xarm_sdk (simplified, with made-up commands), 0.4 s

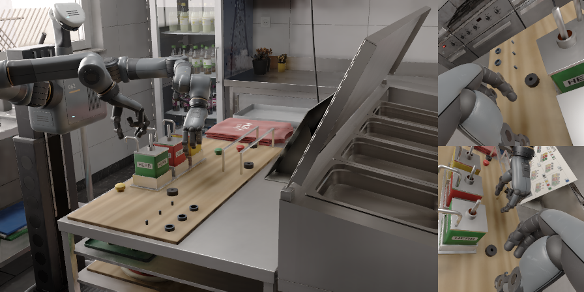R 528 -279 234, -2 -2 -100, 58 81 -3, 36, tips 17 21 124, 26 73 125, 6 73 125, -13 40 66. L 617 -59 130, -1 1 -100, -29 96 1, 33, tips 17 -13 124, 27 -80 125, 6 -44 75, -13 -40 67. Base. Camera 1389 -1451 649, -41 86 -31, 90 43 -2
right.set_servo_cartesian([528.1, -279.3, 233.7, -178.5, -0.3, 144.2])
right.set_gripper_position(321)
right.move_thumb(16.9, 20.6, 123.7)
right.move_index(25.9, 73.4, 124.9)
right.move_middle(5.6, 73.3, 124.5)
right.move_ring(-13.1, 40.3, 66.3)
left.set_servo_cartesian([617.5, -59.1, 130.1, 179.3, -0.5, -163.3])
left.set_gripper_position(291)
left.move_thumb(16.7, -12.7, 123.7)
left.move_index(26.6, -80.3, 125.0)
left.move_middle(5.6, -43.8, 75.1)
left.move_ring(-13.1, -39.8, 66.6)
base.move(0.0, 0.0, 0.0)

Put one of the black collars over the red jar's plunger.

right.set_servo_cartesian([528.0, -279.2, 233.4, -178.5, -0.3, 144.2])
right.set_gripper_position(323)
right.move_thumb(17.0, 21.2, 123.6)
right.move_index(26.2, 73.2, 124.9)
right.move_ring(-13.4, 39.9, 66.1)
left.set_servo_cartesian([615.4, -151.2, 96.4, 179.2, -0.3, -168.5])
left.set_gripper_position(292)
left.move_thumb(16.8, -12.5, 123.7)
left.move_index(26.3, -80.5, 124.9)
left.move_middle(5.6, -44.3, 74.8)
left.move_ring(-13.2, -39.7, 66.7)
